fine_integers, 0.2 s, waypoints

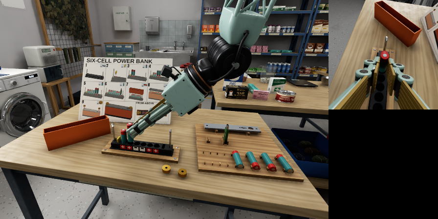R 731 -576 87, 74 0 -68, 0 -100 0, 16. Base. Camera 552 -119 363, 17 -90 -40, -98 -19 1
73084,-57583,8667,-28750,-64,-12602,1623,0,0,0

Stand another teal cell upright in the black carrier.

73196,-57593,8617,-28786,-69,-12492,0,-5,-12,4
